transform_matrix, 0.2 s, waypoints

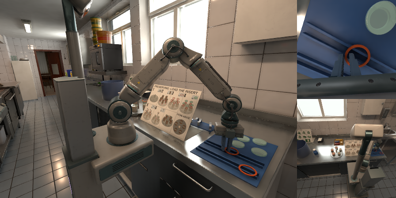R 405 -376 29, 0 0 -100, 58 -81 0, 12. Base. Camera -233 -610 429, 59 76 -25, 78 -62 -3
matrix: 0.812 0.584 -0.002 0.405 0.584 -0.812 0.004 -0.376 0.001 -0.005 -1.000 0.029; gripper: 0.012
base: 0.000 0.000 0.000

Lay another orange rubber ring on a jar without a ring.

matrix: 0.808 0.589 -0.003 0.405 0.589 -0.808 0.004 -0.376 0.000 -0.005 -1.000 0.028; gripper: 0.010
